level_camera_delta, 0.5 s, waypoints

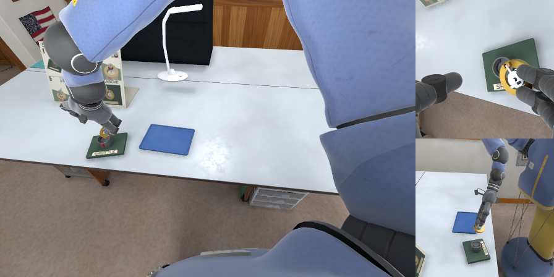R -410 437 446, -50 79 36, 83 56 -7, 71, tips 0 -41 167, 15 52 175, -15 54 171. Base. Camera 611, 0 77 64, 100 0 0

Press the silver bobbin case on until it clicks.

R512486491507500511490t500498501i500490497m500484498 B500500500
